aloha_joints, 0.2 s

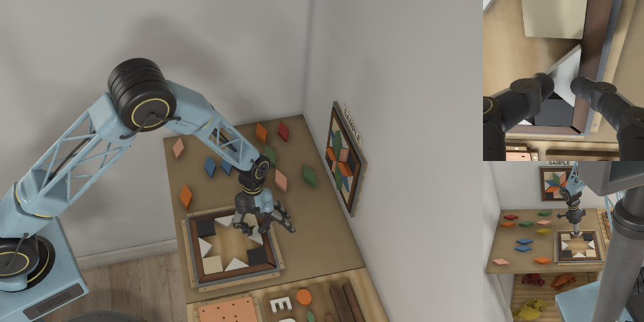R joints 10 46 7 106 -24 33 35, 687 -92 56, -5 -13 -99, 94 -33 0, 15, tips 0 -22 176, 30 110 167, 0 17 178, -30 111 168. Torso joints 580. Base. Camera 255 -829 1376, 31 58 -76, 86 -51 -4
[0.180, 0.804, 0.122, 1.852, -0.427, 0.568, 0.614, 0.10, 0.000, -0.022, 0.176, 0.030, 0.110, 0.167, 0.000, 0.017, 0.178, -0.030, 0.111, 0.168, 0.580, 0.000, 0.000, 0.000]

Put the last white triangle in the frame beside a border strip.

[0.178, 0.811, 0.119, 1.851, -0.428, 0.562, 0.616, 0.00, 0.000, -0.018, 0.175, 0.030, 0.110, 0.167, 0.000, 0.012, 0.177, -0.030, 0.111, 0.168, 0.580, 0.000, 0.000, 0.000]
